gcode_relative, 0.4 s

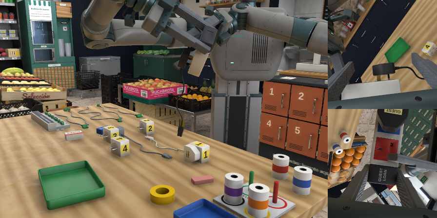R 595 -210 358, -19 84 -51, -67 27 69, 55. L 506 -273 323, 55 -72 -42, -75 -20 -63, 128. Camera 1394 -271 364, -97 -6 -23, -6 100 0

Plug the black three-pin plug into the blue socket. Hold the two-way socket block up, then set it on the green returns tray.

T1 G91 G1 X-4.1 Y9.0 Z2.8 A-4.6 B-2.7 C4.6 S45.3
T2 G91 G1 X-11.7 Y27.3 Z11.9 A9.9 B-8.1 C-6.2 S128.0
